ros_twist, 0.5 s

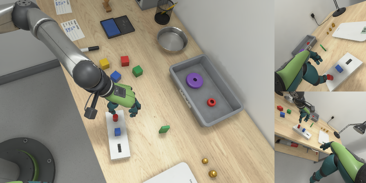R 513 0 236, 0 0 -100, 90 43 0, 96, tips 15 -12 123, 24 105 124, 6 106 125, -10 40 66, -21 39 60. L 664 311 119, 1 -6 -100, -97 -26 0, 46, tips 15 -16 125, 23 -79 126, 6 -75 125, -10 -41 66, -21 -38 60. Camera 720 47 814, -4 46 -89, 96 26 10

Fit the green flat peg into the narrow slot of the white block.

right_twist: {linear: {x: 0.000, y: 0.000, z: 0.000}, angular: {x: 0.00, y: 0.00, z: 0.00}}
right_gripper: {position: 0.096}
right_thumb: {thumb_x: 0.000, thumb_y: 0.000, thumb_z: 0.000}
right_index: {index_x: 0.000, index_y: 0.000, index_z: 0.000}
right_middle: {middle_x: 0.000, middle_y: 0.000, middle_z: 0.000}
right_ring: {ring_x: 0.000, ring_y: 0.000, ring_z: 0.000}
right_little: {little_x: 0.000, little_y: 0.000, little_z: 0.000}
left_twist: {linear: {x: 0.000, y: 0.000, z: 0.000}, angular: {x: 0.00, y: 0.00, z: 0.00}}
left_gripper: {position: 0.072}
left_thumb: {thumb_x: 0.000, thumb_y: 0.045, thumb_z: -0.004}
left_index: {index_x: -0.015, index_y: -0.039, index_z: -0.006}
left_middle: {middle_x: 0.002, middle_y: 0.048, middle_z: -0.092}
left_ring: {ring_x: 0.000, ring_y: 0.000, ring_z: 0.000}
left_little: {little_x: 0.000, little_y: 0.000, little_z: 0.000}
